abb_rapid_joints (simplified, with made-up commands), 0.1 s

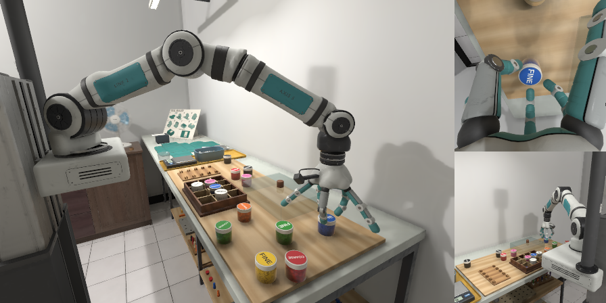R joints 35 61 60 0 59 -58, 633 -394 932, 0 0 -100, 92 40 0, 53, tips 0 -35 147, 113 -37 129, 20 28 147, -20 28 147, -112 -37 129. Torso joints 760. Base. Camera 138 -745 1264, 45 85 -25, 88 -48 -4
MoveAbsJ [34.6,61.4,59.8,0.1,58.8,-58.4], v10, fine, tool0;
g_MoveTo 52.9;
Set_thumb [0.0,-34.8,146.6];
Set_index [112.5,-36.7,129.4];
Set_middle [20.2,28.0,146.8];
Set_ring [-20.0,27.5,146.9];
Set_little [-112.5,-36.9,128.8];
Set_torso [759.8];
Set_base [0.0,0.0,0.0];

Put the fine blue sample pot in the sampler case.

MoveAbsJ [34.6,62.6,59.6,0.1,57.8,-58.4], v100, fine, tool0;
g_MoveTo 44.0;
Set_thumb [0.0,-29.9,146.6];
Set_index [113.1,-37.0,129.4];
Set_middle [17.3,23.5,146.8];
Set_ring [-17.0,23.1,146.8];
Set_little [-113.3,-36.2,129.1];
